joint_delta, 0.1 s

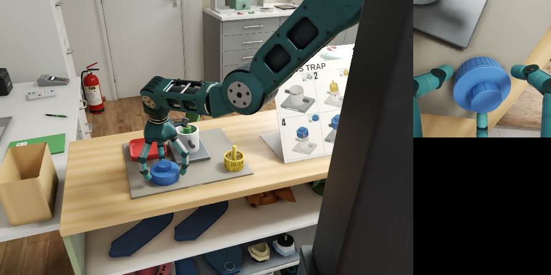R joints -57 32 51 -19 -64 -132, 348 394 897, -22 -6 -97, -94 -25 23, 93, tips 0 -55 152, 47 27 152, -47 27 152. Torso joints 842. Camera -411 241 1442, 86 3 -50, 3 -100 -2

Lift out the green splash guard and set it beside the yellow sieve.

R500490563508450481501t500500500i501500500m500500500
